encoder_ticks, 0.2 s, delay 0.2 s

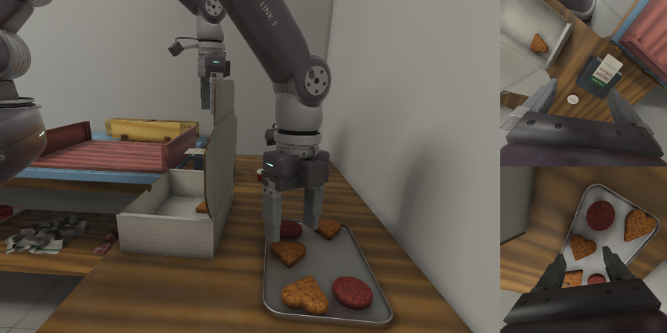R joints 0 48 15 76 -4 41 84, 541 -202 61, 0 -5 -100, 99 16 0, 69. L joints -3 28 8 89 0 55 3, 498 168 212, 0 0 -100, 0 100 0, 94. Torso joints 673. Base. Camera 326 -541 284, 36 88 -30, 93 -36 4
2051,2590,2218,2916,1999,2514,3000,69,2016,2366,2142,3063,2048,2669,2080,94,673,0,0,2048

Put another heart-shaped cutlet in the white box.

2047,2637,2228,2888,1995,2482,3002,69,2017,2365,2142,3064,2048,2669,2080,94,673,0,0,2048
